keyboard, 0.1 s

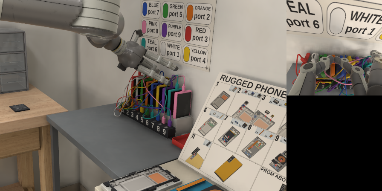R 50 275 1250, 69 57 44, 58 -8 -81, 0, tips 0 -13 175, 30 112 167, 0 8 176, -30 110 167. Base. Camera 473, 1 29 96, 100 -4 0

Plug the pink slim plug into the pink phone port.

> f2 thumb 0 -1 0 ring 0 1 0
